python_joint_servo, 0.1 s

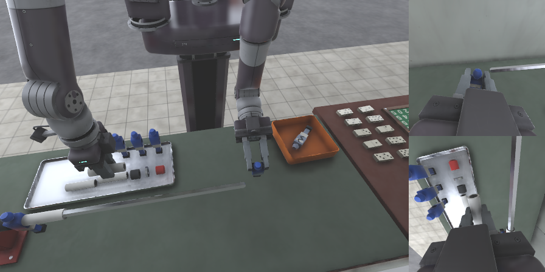R joints 20 29 45 75 0 30 -110, 446 -332 952, 1 -1 -100, 100 0 1, 23. L joints -29 46 60 83 21 -83 -7, 496 41 945, 96 -12 -26, -17 -97 -18, 29. Torso joints 819. Base. Camera 733 -126 1390, -62 9 -78, 16 99 -2
right.servo_j([0.353, 0.512, 0.786, 1.308, -0.004, 0.524, -1.924])
right.gripper.move(0.023)
left.servo_j([-0.499, 0.807, 1.039, 1.445, 0.361, -1.448, -0.131])
left.gripper.move(0.029)
torso.move(0.819)
base.move(0.000, 0.000, 0.000)

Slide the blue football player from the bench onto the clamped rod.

right.servo_j([0.353, 0.512, 0.786, 1.308, -0.004, 0.525, -1.925])
right.gripper.move(0.017)
left.servo_j([-0.529, 0.956, 1.021, 1.255, 0.482, -1.572, -0.017])
left.gripper.move(0.021)
